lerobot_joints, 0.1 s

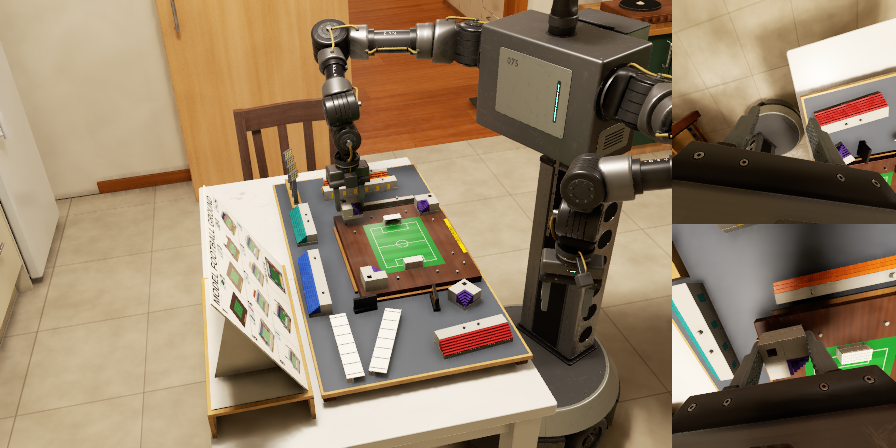R joints 95 44 -118 113 -66 -6 88, 456 -313 101, 0 0 -100, -93 36 0, 54. L joints 109 58 -119 123 -74 2 12, 421 381 187, 0 0 -100, 62 -78 0, 64. Torso joints 738. Base. Camera 1322 992 1090, -44 -70 -56, -82 56 -6
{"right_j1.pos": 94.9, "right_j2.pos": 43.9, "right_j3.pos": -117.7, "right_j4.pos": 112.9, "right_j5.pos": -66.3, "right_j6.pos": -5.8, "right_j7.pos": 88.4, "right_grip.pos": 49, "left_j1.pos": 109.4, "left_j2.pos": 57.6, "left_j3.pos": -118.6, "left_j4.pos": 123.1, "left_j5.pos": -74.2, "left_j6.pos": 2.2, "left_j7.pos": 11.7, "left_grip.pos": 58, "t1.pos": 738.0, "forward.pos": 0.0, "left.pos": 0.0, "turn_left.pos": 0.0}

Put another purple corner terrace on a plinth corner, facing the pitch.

{"right_j1.pos": 93.9, "right_j2.pos": 44.0, "right_j3.pos": -117.8, "right_j4.pos": 112.2, "right_j5.pos": -65.8, "right_j6.pos": -6.4, "right_j7.pos": 89.6, "right_grip.pos": 41, "left_j1.pos": 109.4, "left_j2.pos": 57.6, "left_j3.pos": -118.6, "left_j4.pos": 123.2, "left_j5.pos": -74.2, "left_j6.pos": 2.1, "left_j7.pos": 11.7, "left_grip.pos": 58, "t1.pos": 738.1, "forward.pos": 0.0, "left.pos": 0.0, "turn_left.pos": 0.0}
